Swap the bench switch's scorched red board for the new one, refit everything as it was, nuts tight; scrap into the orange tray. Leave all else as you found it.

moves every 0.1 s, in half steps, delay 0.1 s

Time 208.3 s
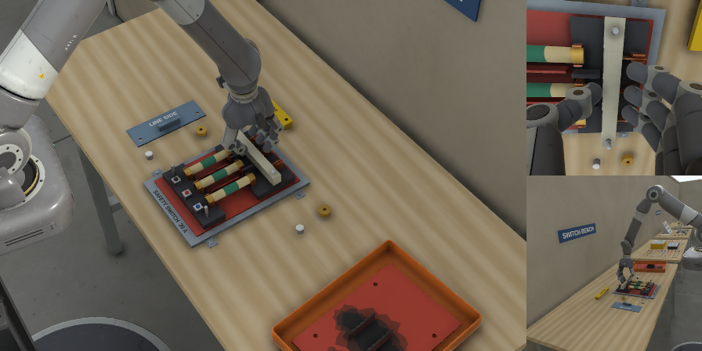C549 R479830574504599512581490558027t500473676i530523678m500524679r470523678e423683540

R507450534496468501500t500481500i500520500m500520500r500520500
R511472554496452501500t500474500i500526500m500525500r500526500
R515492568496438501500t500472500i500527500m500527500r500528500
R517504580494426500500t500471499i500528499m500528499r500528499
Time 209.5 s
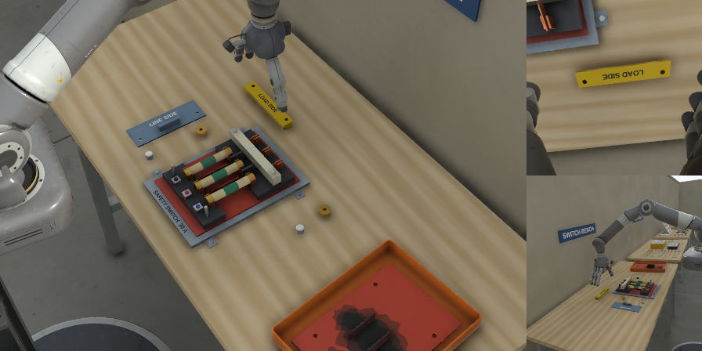C549 R488830620499600500449500586152t500393667i530606667m500606667r470606668e432710557

R503566516503488499500
R502554507503496499500
R500532500
R499514497t500501500
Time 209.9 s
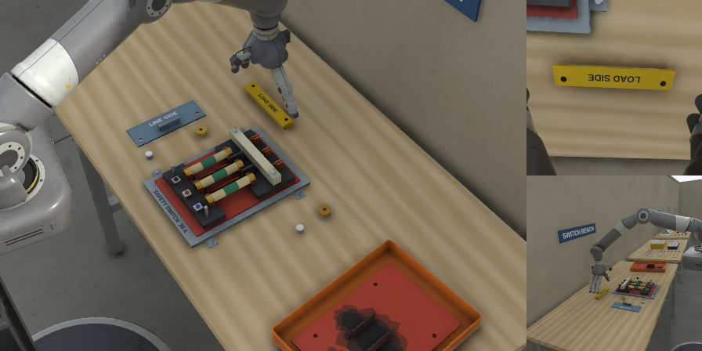C549 R489841623499600500444500583152t500390665i530607667m500607667r470607667e434719560

hold
hold
hold
R500510500
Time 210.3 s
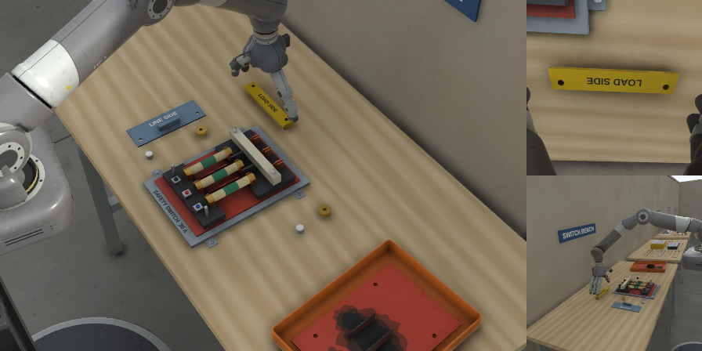C549 R489842622500600501444499583152t500391665i530607667m500607667r470607667e434719560

R502522501
R502534501
R502536501
R498532499
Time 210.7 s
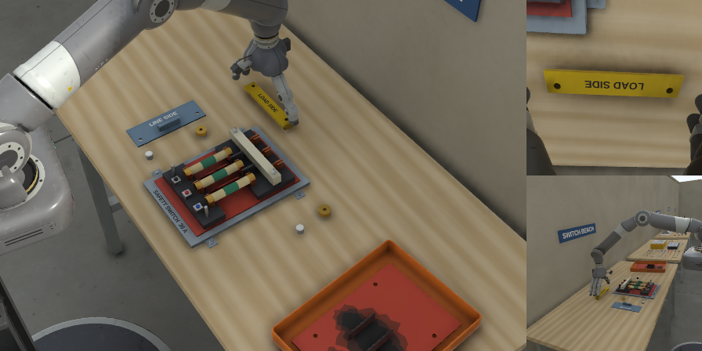C549 R489848623499600500445499583152t500391665i530607667m500607667r470607667e435724561

R500520500t500504503i500497503m500498502r500496503
R500510500t500511508i500489508m500490508r500489508
R500504500t500511508i500488508r500488508
Rt500512508i500487508m500488508r500488508
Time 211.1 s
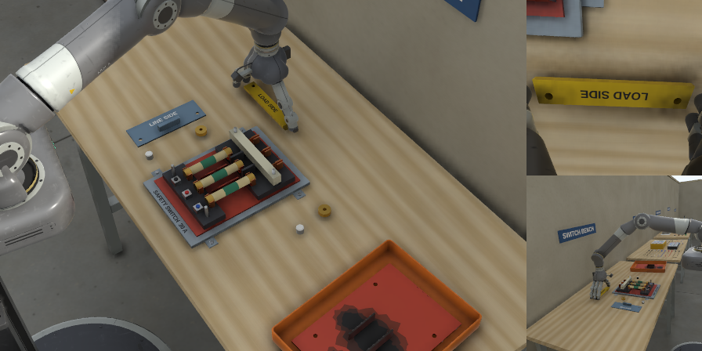C549 R489852623500600501445499583152t500395669i530602671m500603671r470602671e436726561

R500502500t500503502i500499501m500497502r500499501
Rt500505502i500501499m500497501r500501499
Rt500508503i500500499m500494502r500500499
Rt500510505i500497501m500491504r500497501
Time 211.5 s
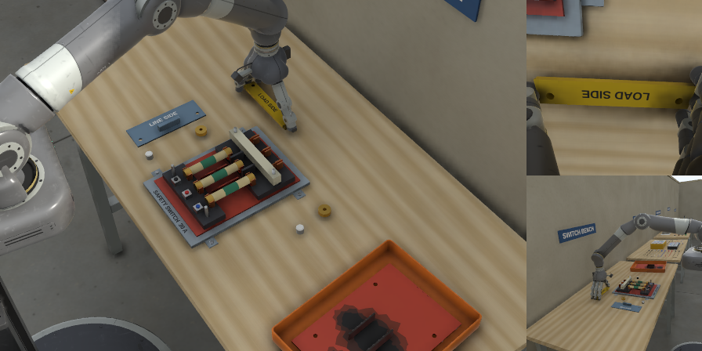C549 R489852623500600500445500583152t500399671i530596675m500602672r470596675e436726561

hold
R499500497i500498501m500489505
R498490499t500509504i500497501m500488506r500497501
R499478497t500509504m500487506e492480499
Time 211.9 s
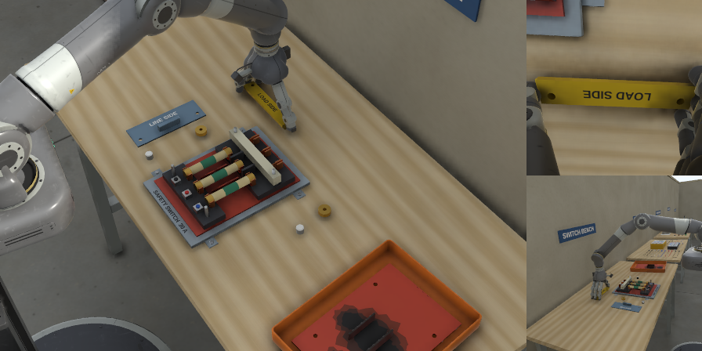C549 R489851622500600500444500583152t500401673i530594676m500602671r470594676e435725561

R496454492t500510505i500496502m500485507r500496502
R487436481t500511505i500496502m500482508r500496502
R476434458
R464446437
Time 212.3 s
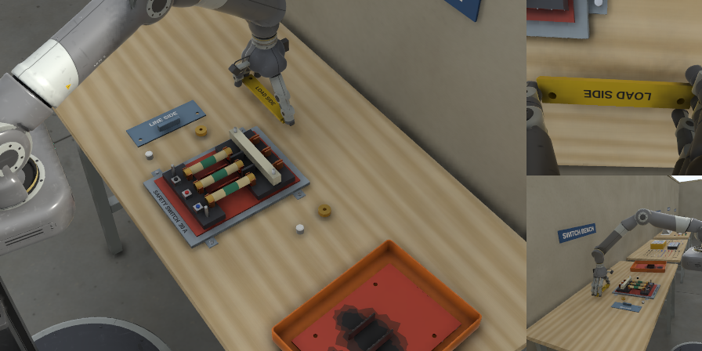C549 R487841619500600501444499583152t500402673i530589678m500602672r470589678e432712557

R455462426
R450474418
R447478414
R449478415
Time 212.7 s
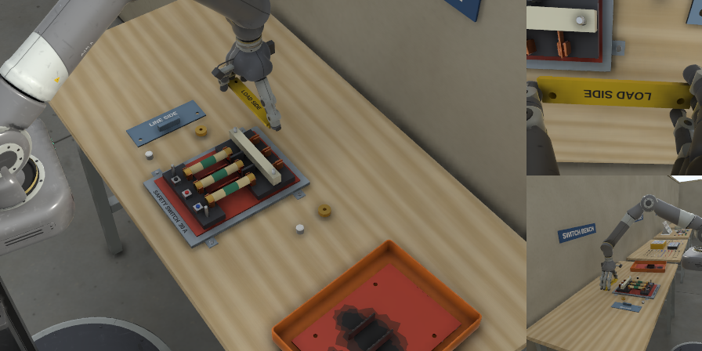C549 R477833602500600501445499583152t500402673i530588678m500603671r470588678e428693547

R449480415497500501500t500510504
R449480415
R450478416m500481509
R450478416
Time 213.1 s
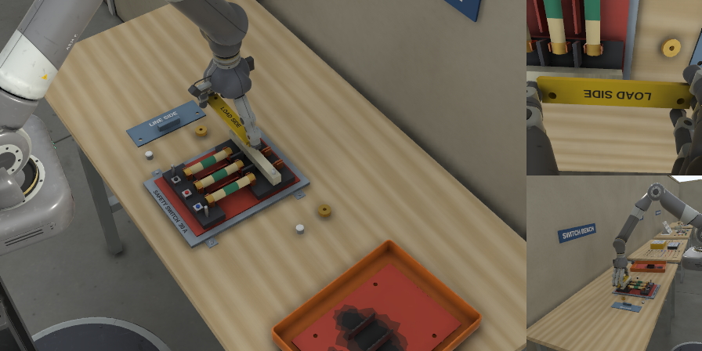C549 R464828581500600501444499583152t500402673i530588678m500602672r470588678e422680537

R450480416
R450480416
R449480415
R450482418
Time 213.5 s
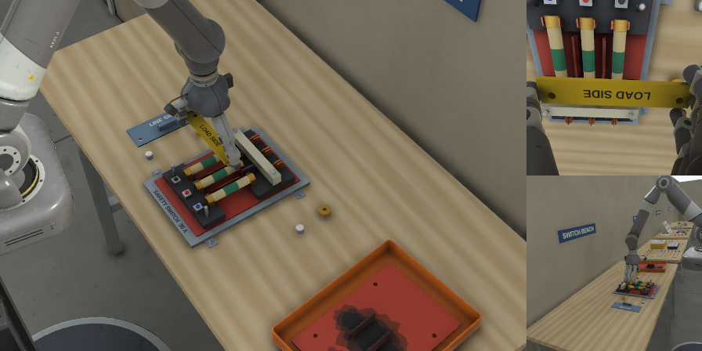C549 R453823562500600501445499583152t500402672i530588678m500602673r470588678e415670526

R454494425
R460512436
R474536453
R486552474
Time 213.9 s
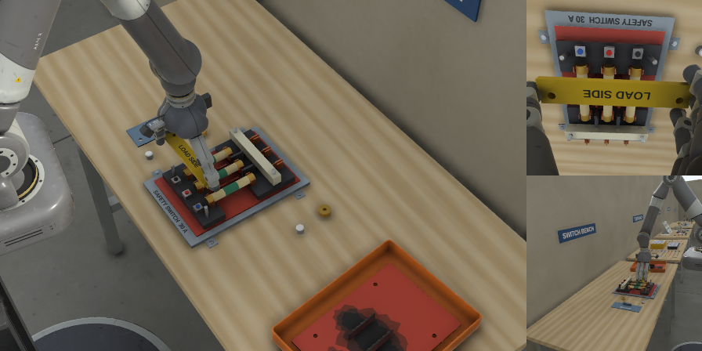C549 R444826548500600501444499583152t500402672i530588678m500602673r470588678e413667521

R493548489t500509505m500481508
R499530497
R501512498
hold
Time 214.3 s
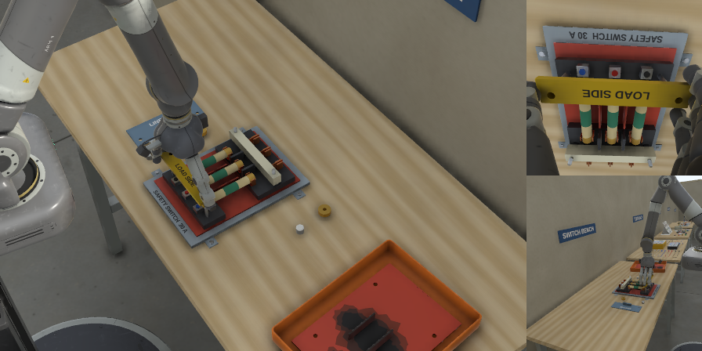C549 R444833546500600500445500583152t500400672i530588678m500600673r470588678e418671524

R500500500
hold
hold
R497502501
R497506501498500499500
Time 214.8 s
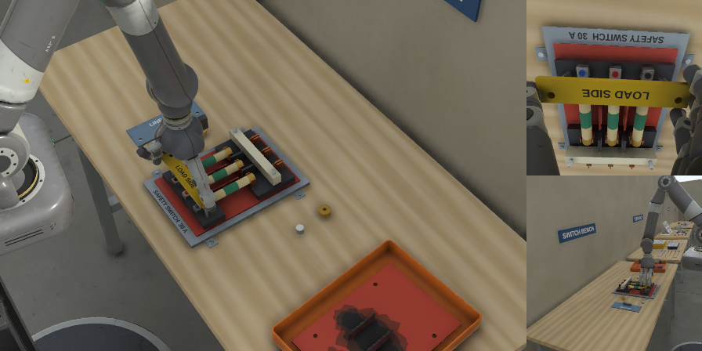C549 R443834546500600500445500583152t500400672i530588678m500601673r470588678e418671525

R500508500
R500510500
R500510500
R500510500
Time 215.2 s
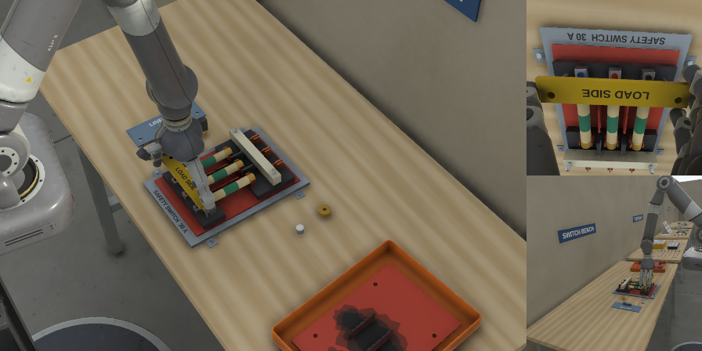C549 R443836546500600499445500583152t500400672i530588678m500600673r470588678e419673527

R500510500
R500510500
R500510500
R500510500
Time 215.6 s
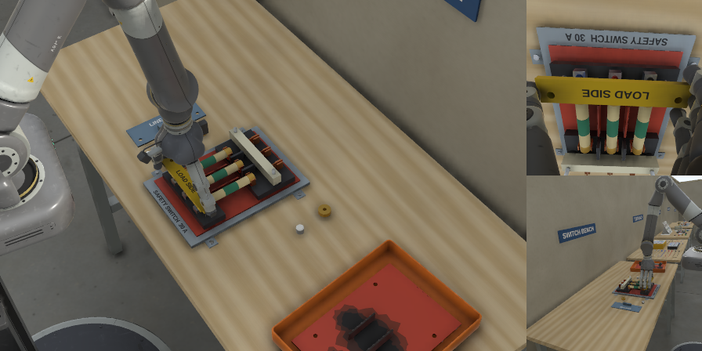C549 R443838546500600499444500583152t500400672i530588678m500600673r470588678e421675528

R500510500
R500510500
R500510500
R500510500
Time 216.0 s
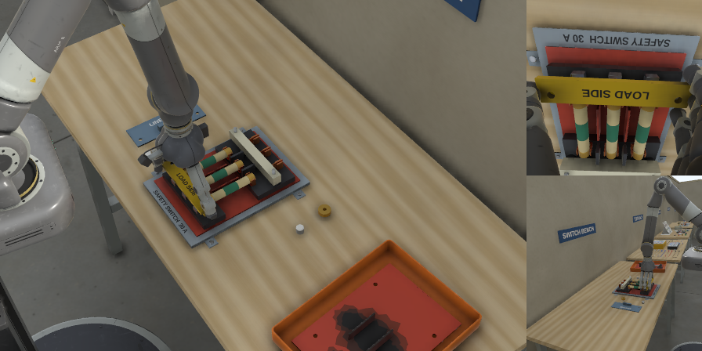C549 R443841546500600499444500583152t500400672i530588678m500600673r470588678e422676529

R500510500
R500510500
R500512500
R500510500
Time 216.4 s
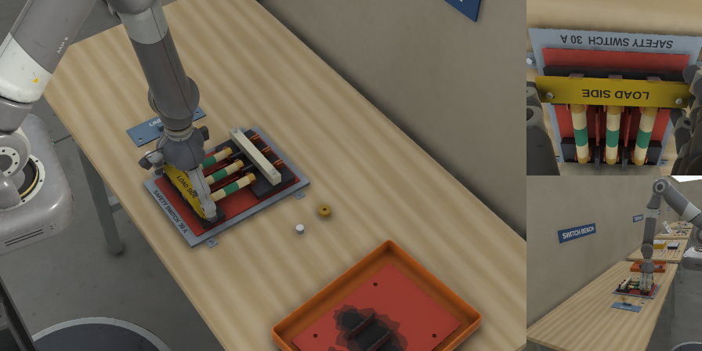C549 R443844546500600499444500583152t500400672i530588678m500600673r470588678e424678531

R500506500
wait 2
Rt500505502m500491504
R500500500t500501500m500500501
Rt500499499i500502500m500501499r500502500
